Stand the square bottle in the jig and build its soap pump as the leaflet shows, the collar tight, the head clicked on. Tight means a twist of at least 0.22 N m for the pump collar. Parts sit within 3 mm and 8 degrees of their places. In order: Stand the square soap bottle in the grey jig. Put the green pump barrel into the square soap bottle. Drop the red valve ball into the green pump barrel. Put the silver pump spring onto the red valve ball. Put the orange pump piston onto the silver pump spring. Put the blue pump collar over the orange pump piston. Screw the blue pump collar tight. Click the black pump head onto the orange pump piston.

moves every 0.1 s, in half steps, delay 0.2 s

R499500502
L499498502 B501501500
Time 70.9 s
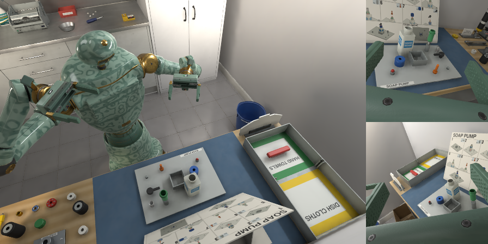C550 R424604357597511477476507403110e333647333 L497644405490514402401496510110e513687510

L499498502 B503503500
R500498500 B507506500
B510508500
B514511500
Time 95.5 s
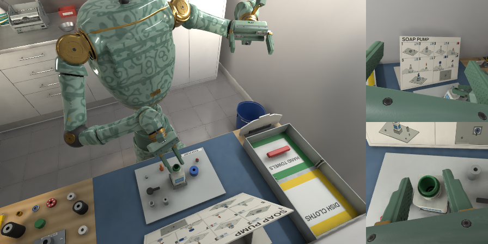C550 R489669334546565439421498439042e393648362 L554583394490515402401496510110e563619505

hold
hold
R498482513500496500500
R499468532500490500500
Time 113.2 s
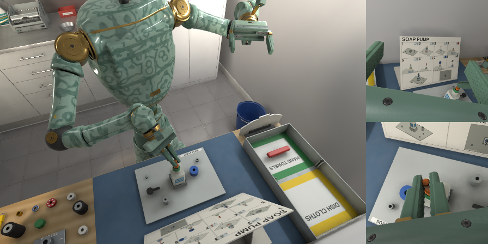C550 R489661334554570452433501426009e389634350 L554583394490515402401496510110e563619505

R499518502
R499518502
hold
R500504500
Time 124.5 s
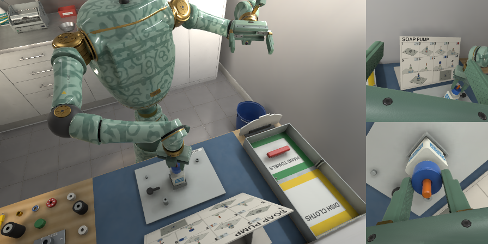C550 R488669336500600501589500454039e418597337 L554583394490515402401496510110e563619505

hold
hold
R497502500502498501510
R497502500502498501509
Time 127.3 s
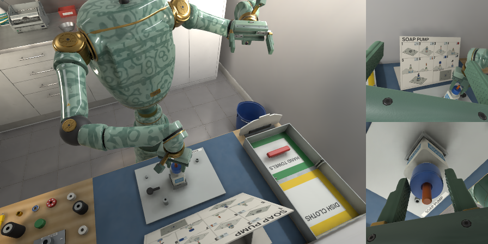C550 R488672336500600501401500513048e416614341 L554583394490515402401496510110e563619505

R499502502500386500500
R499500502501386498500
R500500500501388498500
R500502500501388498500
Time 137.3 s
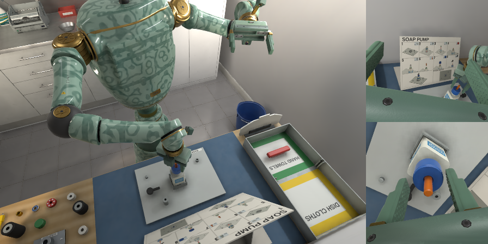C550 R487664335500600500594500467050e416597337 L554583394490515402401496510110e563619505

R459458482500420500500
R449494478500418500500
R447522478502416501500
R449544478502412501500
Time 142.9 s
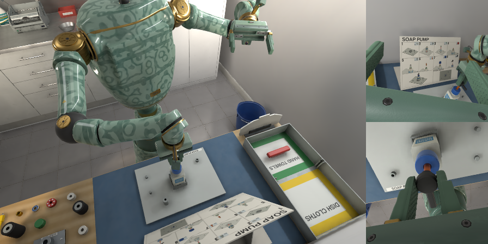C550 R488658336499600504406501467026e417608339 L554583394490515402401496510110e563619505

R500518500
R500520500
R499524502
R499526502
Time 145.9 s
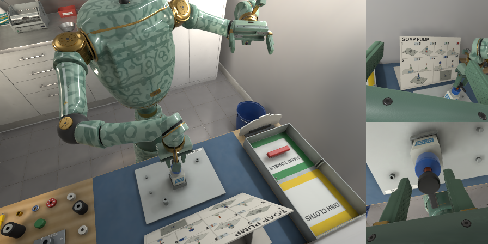C550 R488661336499600504406500467044e417610340 L554583394490515402401496510110e563619505

hold
R500480500
R496462502
R483448513
R468448526
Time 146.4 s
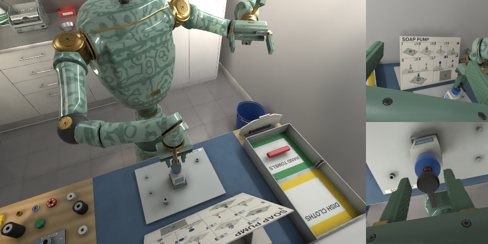C550 R488659336499600504406501467044e417608339 L554583394490515402401496510110e563619505

R453446540
R442448549
R446458547
R458474536
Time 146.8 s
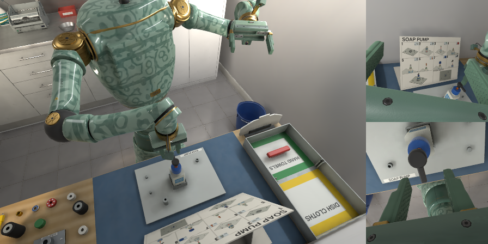C550 R481648342500600503406501467044e408600336 L554583394490515402401496510110e563619505

R476486519
hold
hold
hold
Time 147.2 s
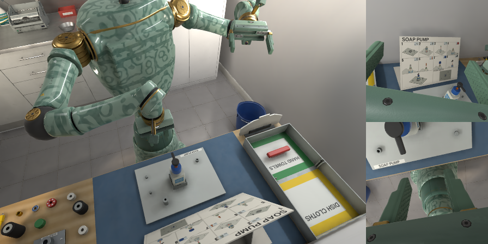C550 R474643348500600503406501467044e404597335 L554583394490515402401496510110e563619505

hold
hold
hold
hold
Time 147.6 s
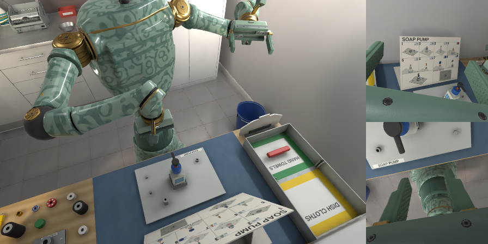C550 R474643348499600504406501467044e404597335 L554583394490515402401496510110e563619505

hold
hold
hold
hold
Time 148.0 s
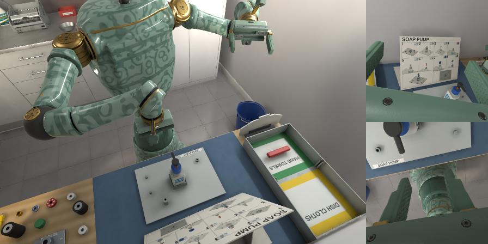C550 R474643348499600504406501467044e404597335 L554583394490515402401496510110e563619505

hold
hold
hold
hold
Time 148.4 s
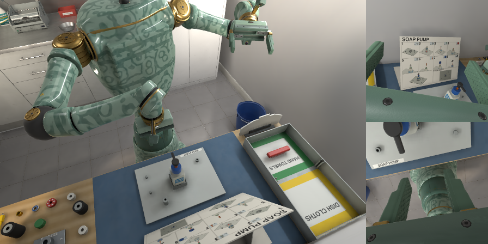C550 R474643348499600504406501467044e404597335 L554583394490515402401496510110e563619505

done
